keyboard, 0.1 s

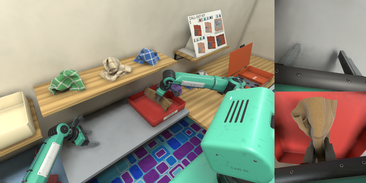R 145 670 787, -16 96 23, -59 9 -80, 19. L -260 739 528, 54 75 39, 60 -1 -80, 90. Base. Camera 1605, 0 61 79, 100 1 0

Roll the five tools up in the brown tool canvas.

R> a1 e3 j1 x7
